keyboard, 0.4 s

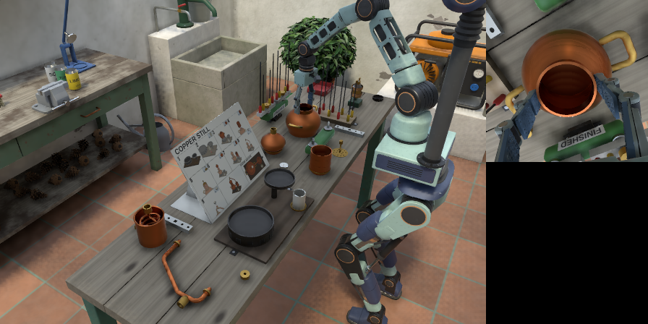R 265 899 1740, 0 100 0, -71 0 -71, 84. Base. Camera 1787, -1 57 82, 100 2 0

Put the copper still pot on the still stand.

> r11 x12
